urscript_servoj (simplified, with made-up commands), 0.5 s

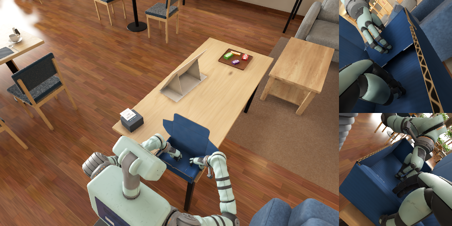R joints 44 37 -22 108 111 -106 -5, 457 -105 53, 0 3 -100, -1 100 3, 47, tips 13 14 104, 18 72 105, 3 74 105. L joints 32 19 -22 114 75 -92 6, 454 26 13, 8 -17 -98, -38 91 -18, 0, tips 12 -41 102, 18 -38 104, 5 -40 104. Torso joints 176. Base. Camera -91 -295 1195, 54 37 -76, 57 -82 -1
right: servoj([0.7756, 0.6422, -0.3834, 1.8882, 1.9412, -1.8561, -0.0855])
right: rq_move(107)
right: set_thumb([0.013, 0.014, 0.104])
right: set_index([0.018, 0.072, 0.105])
right: set_middle([0.003, 0.074, 0.105])
left: servoj([0.5650, 0.3395, -0.3878, 1.9894, 1.3112, -1.6073, 0.1040])
left: rq_move(255)
left: set_thumb([0.012, -0.041, 0.102])
left: set_index([0.018, -0.038, 0.104])
left: set_middle([0.005, -0.040, 0.104])
set_torso([0.176])
set_base([0.000, 0.000, 0.0000])

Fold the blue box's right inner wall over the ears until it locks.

right: servoj([0.7430, 0.6260, -0.3614, 1.8708, 1.9277, -1.8683, -0.1246])
right: rq_move(148)
right: set_thumb([0.013, 0.020, 0.104])
right: set_index([0.018, 0.065, 0.105])
right: set_middle([0.004, 0.068, 0.105])
left: servoj([0.5566, 0.3347, -0.3905, 1.9705, 1.3029, -1.5958, 0.0822])
left: rq_move(253)
left: set_thumb([0.016, -0.061, 0.090])
left: set_index([0.015, -0.023, 0.096])
left: set_middle([0.004, -0.032, 0.100])
set_base([0.000, 0.000, 0.0002])
